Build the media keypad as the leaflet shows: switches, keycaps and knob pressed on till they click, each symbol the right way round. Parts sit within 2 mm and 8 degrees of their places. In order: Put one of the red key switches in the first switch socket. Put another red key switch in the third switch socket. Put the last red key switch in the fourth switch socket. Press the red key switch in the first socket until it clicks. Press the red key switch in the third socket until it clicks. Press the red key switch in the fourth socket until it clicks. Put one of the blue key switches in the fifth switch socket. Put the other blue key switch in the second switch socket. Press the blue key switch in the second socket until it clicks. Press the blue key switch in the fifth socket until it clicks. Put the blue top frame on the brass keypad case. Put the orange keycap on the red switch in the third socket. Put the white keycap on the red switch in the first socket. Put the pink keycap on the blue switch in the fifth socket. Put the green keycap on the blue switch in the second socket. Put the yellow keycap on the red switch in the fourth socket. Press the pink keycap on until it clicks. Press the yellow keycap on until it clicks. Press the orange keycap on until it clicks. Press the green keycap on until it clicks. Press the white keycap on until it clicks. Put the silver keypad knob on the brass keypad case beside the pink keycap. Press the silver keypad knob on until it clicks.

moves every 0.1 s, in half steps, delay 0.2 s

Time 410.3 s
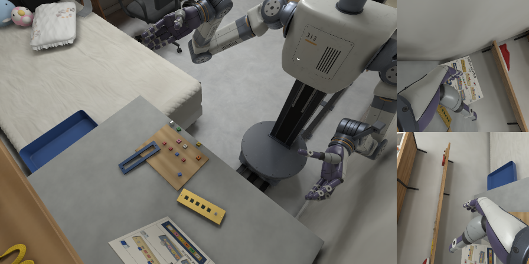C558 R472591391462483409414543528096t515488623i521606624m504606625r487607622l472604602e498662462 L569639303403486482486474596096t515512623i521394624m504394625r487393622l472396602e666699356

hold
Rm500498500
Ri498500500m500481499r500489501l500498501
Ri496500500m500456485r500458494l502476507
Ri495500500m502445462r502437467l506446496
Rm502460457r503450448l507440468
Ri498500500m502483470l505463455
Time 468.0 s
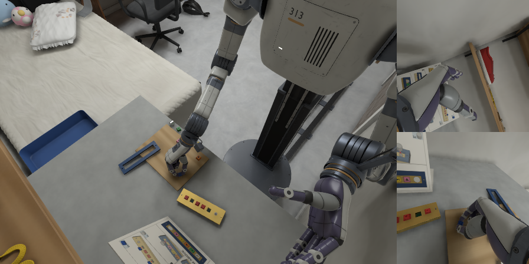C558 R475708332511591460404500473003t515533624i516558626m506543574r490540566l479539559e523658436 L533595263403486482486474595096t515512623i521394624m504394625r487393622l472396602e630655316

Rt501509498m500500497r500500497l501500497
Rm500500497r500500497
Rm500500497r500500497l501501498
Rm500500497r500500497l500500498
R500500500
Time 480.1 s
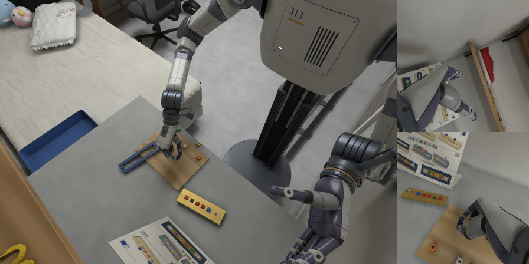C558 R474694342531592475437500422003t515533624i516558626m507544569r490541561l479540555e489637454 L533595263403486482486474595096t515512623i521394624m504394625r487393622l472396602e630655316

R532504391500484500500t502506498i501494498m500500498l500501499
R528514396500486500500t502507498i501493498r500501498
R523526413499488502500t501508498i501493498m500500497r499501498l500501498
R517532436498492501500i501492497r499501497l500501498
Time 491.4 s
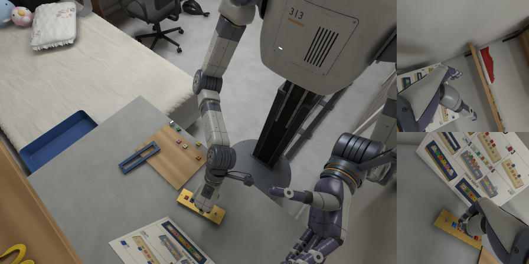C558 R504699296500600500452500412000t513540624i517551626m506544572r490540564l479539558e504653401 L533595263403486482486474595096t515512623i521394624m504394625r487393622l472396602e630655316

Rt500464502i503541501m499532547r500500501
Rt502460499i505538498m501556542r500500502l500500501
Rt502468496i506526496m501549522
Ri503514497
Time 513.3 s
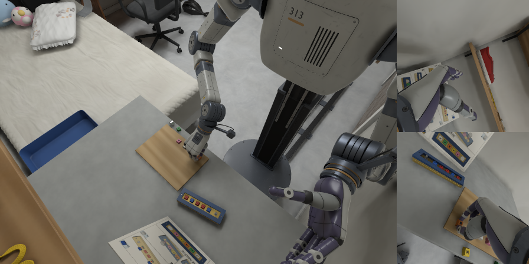C558 R494708350500600500433500426003t515532624i516557625m506544568r490540560l479540554e500646450 L533595263403486482486474595096t515512623i521394624m504394625r487393622l472396602e630655316

R500466500m500500497r500501498l500501499e485492502
R501442498
R500432487500498500500
R499440468500496500500m500501499r499501499l500501499
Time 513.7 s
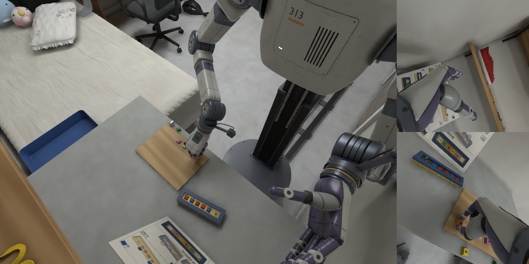C558 R495706350500600500433500426003t515532624i516557625m506544565r490541557l479540552e499646450 L533595263403486482486474595096t515512623i521394624m504394625r487393622l472396602e630655316

R498460441500492500500
R499480410500488500500
R497494389500484500500
R498500379500482500500
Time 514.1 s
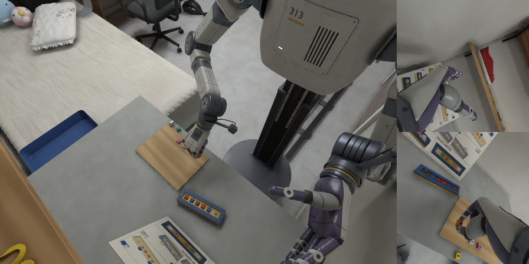C558 R494695345500600499435500424004t515532624i516557625m506545563r490542556l478542551e496646446 L533595263403486482486474595096t515512623i521394624m504394625r487393622l472396602e630655316

R497502376500484500500e488512384
R498504377500484500500
R498510387500484500500
R499518402498486499500
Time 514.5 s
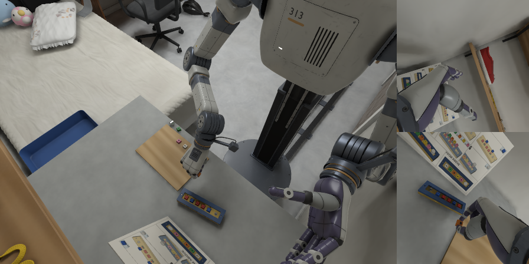C558 R494694323500600500443500418004t515532624i516557625m506545563r490542556l478542551e494650426 L533595263403486482486474595096t515512623i521394624m504394625r487393622l472396602e629655316

R498518429498490499500
R500512458
R499506481
hold
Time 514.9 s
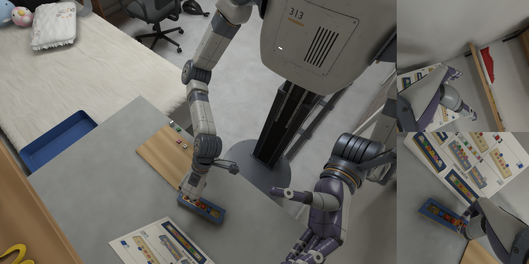C558 R494697304500600500451500413004t515532624i516557625m506545563r490542556l478542551e494650408 L533595263403486482486474595096t515512623i521394624m504394625r487393622l472396602e629655316

hold
hold
hold
hold
hold
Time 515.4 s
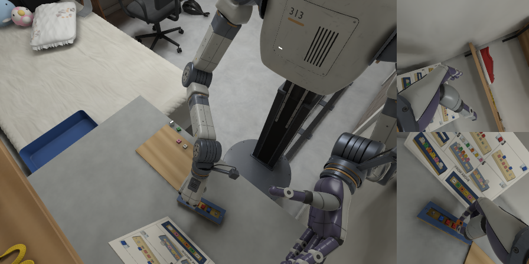C558 R494698301500600500451500413004t515532624i516557625m506545563r490542556l478542551e495650406 L533595263403486482486474595096t515512623i521394624m504394625r487393622l472396602e630655316

hold
R500506500
R498514499
R498524499
R498528499
R500526500
R500520500
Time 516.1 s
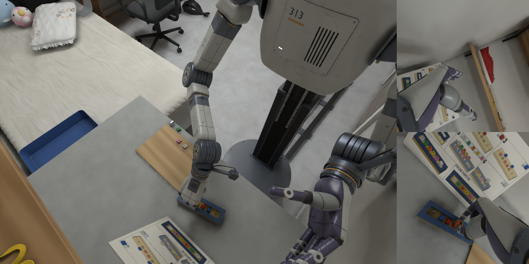C558 R493700301500600500451500413004t515532624i516557625m506545563r490542556l478542551e495650406 L533595263403486482486474595096t515512623i521394624m504394625r487393622l472396602e630655316

R500512500
R500508500
hold
hold
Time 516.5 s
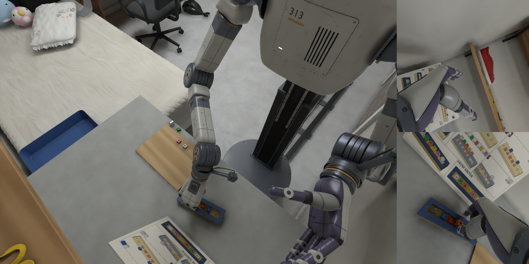C558 R493704301500600500451500413004t515532624i516557625m506545563r490542556l478542551e496651406 L533595263403486482486474595096t515512623i521394624m504394625r487393622l472396602e630655316

hold
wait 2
Rt501507498i501493498
Rt500501500i500499500
Rt500498500i500502500
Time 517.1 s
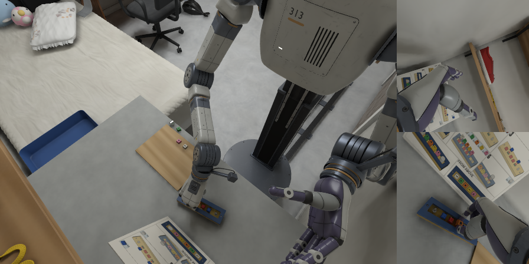C558 R493704301500600500451500413004t515532624i516558625m506545563r490542556l478542551e496651406 L533595263403486482486474595096t515512623i521394624m504394625r487393622l472396602e630655316

Rt500496500i500504500
Rt500496500
Ri499503500
Rt500501500
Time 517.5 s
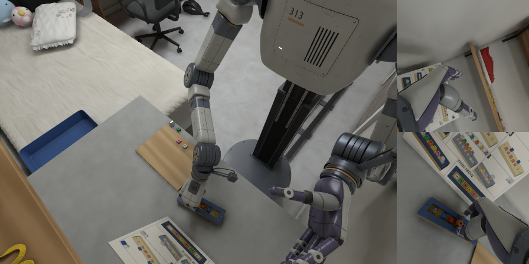C558 R493704301500600500451500413009t515529624i516561626m506545563r490542556l478542551e496651406 L533595263403486482486474595096t515512623i521394624m504394625r487393622l472396602e630655316

Rt500501500
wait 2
R500494500
R500484500
R499466502t500496500i500506500m500501503r500498503l500500502
R499450502500496500500m500500505r500498506l500499503
